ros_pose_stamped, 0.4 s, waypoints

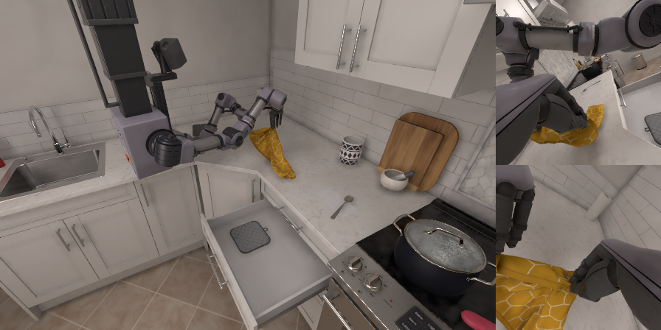R 703 -67 496, 0 -1 -100, 57 82 -1, 0, tips 15 39 125, 21 50 126, 5 52 125, -11 47 122, -28 48 109. L 556 -17 494, 2 -44 -90, -18 88 -44, 0, tips 14 -39 126, 20 -46 124, 5 -50 127, -11 -47 122, -28 -48 109. Base. Camera -161 -1057 1052, 48 70 -53, 82 -58 -3
right_pose: {position: {x: 0.7025, y: -0.0669, z: 0.4958}, orientation: {x: 0.297, y: 0.955, z: -0.003, w: 0.000}}
right_gripper: {position: 0.0000}
right_thumb: {thumb_x: 0.0145, thumb_y: 0.0387, thumb_z: 0.1247}
right_index: {index_x: 0.0207, index_y: 0.0504, index_z: 0.1255}
right_middle: {middle_x: 0.0050, middle_y: 0.0517, middle_z: 0.1251}
right_ring: {ring_x: -0.0107, ring_y: 0.0469, ring_z: 0.1217}
right_little: {little_x: -0.0283, little_y: 0.0483, little_z: 0.1093}
left_pose: {position: {x: 0.5564, y: -0.0174, z: 0.4941}, orientation: {x: 0.090, y: -0.970, z: 0.226, w: 0.009}}
left_gripper: {position: 0.0000}
left_thumb: {thumb_x: 0.0138, thumb_y: -0.0389, thumb_z: 0.1258}
left_index: {index_x: 0.0203, index_y: -0.0461, index_z: 0.1241}
left_middle: {middle_x: 0.0050, middle_y: -0.0500, middle_z: 0.1271}
left_ring: {ring_x: -0.0107, ring_y: -0.0467, ring_z: 0.1220}
left_little: {little_x: -0.0283, little_y: -0.0481, little_z: 0.1095}
base: {forward: 0.0000, left: 0.0000, turn_left: 0.000}

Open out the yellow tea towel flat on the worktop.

right_pose: {position: {x: 0.6987, y: -0.1070, z: 0.5558}, orientation: {x: 0.298, y: 0.955, z: -0.004, w: -0.001}}
right_gripper: {position: 0.0004}
right_thumb: {thumb_x: 0.0179, thumb_y: 0.0602, thumb_z: 0.1162}
right_index: {index_x: 0.0196, index_y: 0.0379, index_z: 0.1202}
right_middle: {middle_x: 0.0050, middle_y: 0.0463, middle_z: 0.1225}
right_ring: {ring_x: -0.0103, ring_y: 0.0469, ring_z: 0.1217}
right_little: {little_x: -0.0289, little_y: 0.0487, little_z: 0.1092}
left_pose: {position: {x: 0.5496, y: -0.0616, z: 0.5541}, orientation: {x: 0.009, y: -0.965, z: 0.259, w: 0.026}}
left_thumb: {thumb_x: 0.0165, thumb_y: -0.0548, thumb_z: 0.1207}
left_index: {index_x: 0.0203, index_y: -0.0424, index_z: 0.1222}
left_middle: {middle_x: 0.0050, middle_y: -0.0435, middle_z: 0.1241}
left_ring: {ring_x: -0.0108, ring_y: -0.0466, ring_z: 0.1220}
left_little: {little_x: -0.0285, little_y: -0.0488, little_z: 0.1095}
base: {forward: 0.0000, left: -0.0001, turn_left: -0.001}
